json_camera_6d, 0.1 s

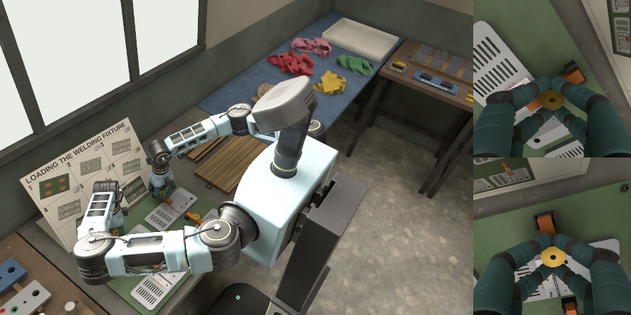R -282 137 1390, -10 70 70, 75 -41 52, 0, tips 19 -7 131, 19 9 131, -19 8 131, -19 -6 130. L -411 258 1251, -10 70 70, -32 -69 65, 0, tips 20 4 131, 19 -8 131, -19 -5 131, -19 9 131. Base. Camera 1139, 10 -70 -70
{"right": {"position": [-0.282, 0.137, 1.390], "rotation": [-0.658, -0.577, 0.484, 0.746, -0.414, 0.521], "gripper": 0.000, "thumb": [0.019, -0.007, 0.131], "index": [0.019, 0.009, 0.131], "middle": [-0.019, 0.008, 0.131], "ring": [-0.019, -0.006, 0.130]}, "left": {"position": [-0.411, 0.258, 1.251], "rotation": [-0.941, 0.163, -0.297, -0.323, -0.691, 0.647], "gripper": 0.000, "thumb": [0.020, 0.004, 0.131], "index": [0.019, -0.008, 0.131], "middle": [-0.019, -0.005, 0.131], "ring": [-0.019, 0.009, 0.131]}, "base": [0.000, 0.000, 0.000]}

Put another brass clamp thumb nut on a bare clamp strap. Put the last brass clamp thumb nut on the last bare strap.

{"right": {"position": [-0.283, 0.136, 1.391], "rotation": [0.012, -0.707, 0.707, 0.995, 0.079, 0.062], "gripper": 0.000, "thumb": [0.019, -0.004, 0.130], "index": [0.019, 0.005, 0.129], "middle": [-0.019, 0.003, 0.129], "ring": [-0.019, -0.003, 0.129]}, "left": {"position": [-0.411, 0.257, 1.251], "rotation": [-0.916, -0.340, 0.213, 0.389, -0.620, 0.681], "gripper": 0.000, "thumb": [0.019, 0.002, 0.130], "index": [0.019, -0.002, 0.128], "middle": [-0.019, 0.000, 0.129], "ring": [-0.019, 0.005, 0.129]}, "base": [0.000, 0.000, 0.000]}
